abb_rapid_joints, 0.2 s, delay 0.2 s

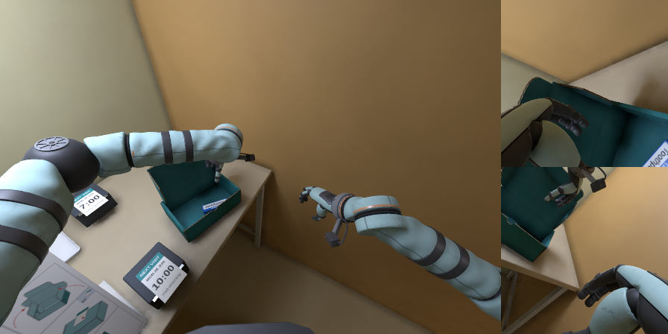R joints 20 54 -27 136 52 -79 60, 419 -182 980, 22 9 -97, 89 38 24, 43, tips 12 11 104, 18 67 106, 3 67 106. L joints 87 33 -83 85 88 -111 125, 561 101 994, -8 20 -98, -93 -36 0, 60, tips 13 -3 105, 18 -76 106, 3 -75 106. Torso joints 306. Base. Head -2 40. Camera 112 -4 1440, 72 -3 -69, -3 -100 0
T_ROB_R: MoveAbsJ [19.7,54.5,-26.8,135.5,51.8,-78.6,60.5], vmax, fine, tool0;
T_ROB_R: g_MoveTo 43.4;
T_ROB_R: Set_thumb [12.4,11.2,104.3];
T_ROB_R: Set_index [17.8,67.2,105.7];
T_ROB_R: Set_middle [3.4,67.1,105.6];
T_ROB_L: MoveAbsJ [86.8,33.4,-82.6,84.7,88.0,-110.9,125.1], vmax, fine, tool0;
T_ROB_L: g_MoveTo 60.3;
T_ROB_L: Set_thumb [12.8,-2.7,104.7];
T_ROB_L: Set_index [18.1,-76.0,105.9];
T_ROB_L: Set_middle [3.1,-75.2,105.6];
Set_torso [306.0];
Set_base [0.0,0.0,0.0];
Set_head [-1.9,39.8];

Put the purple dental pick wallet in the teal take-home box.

T_ROB_R: MoveAbsJ [19.8,54.4,-26.8,135.5,51.8,-78.7,60.5], vmax, fine, tool0;
T_ROB_R: Set_thumb [12.8,11.4,104.9];
T_ROB_R: Set_index [17.8,67.7,105.7];
T_ROB_R: Set_middle [3.3,67.3,105.6];
T_ROB_L: MoveAbsJ [88.6,45.3,-84.0,104.1,94.5,-116.8,134.9], vmax, fine, tool0;
T_ROB_L: g_MoveTo 60.4;
T_ROB_L: Set_thumb [13.0,-3.0,104.6];
T_ROB_L: Set_index [18.1,-76.2,105.9];
T_ROB_L: Set_middle [3.2,-75.4,105.6];
Set_base [0.0,0.1,0.0];
